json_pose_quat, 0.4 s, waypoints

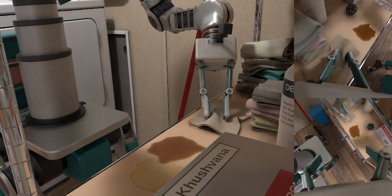R 395 -129 911, 16 29 -94, 92 -39 3, 144. L 559 105 653, 32 -56 -77, -87 -49 0, 31. Camera 821 -441 903, -62 71 -34, 77 64 -6
{"right": {"position": [0.395, -0.129, 0.911], "rotation": [0.079, -0.821, -0.545, -0.148], "gripper": 0.144}, "left": {"position": [0.559, 0.105, 0.653], "rotation": [0.171, 0.812, -0.473, 0.295], "gripper": 0.031}}

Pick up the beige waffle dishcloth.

{"right": {"position": [0.396, -0.129, 0.911]}, "left": {"position": [0.555, 0.094, 0.661], "rotation": [0.171, 0.813, -0.473, 0.292], "gripper": 0.011}}
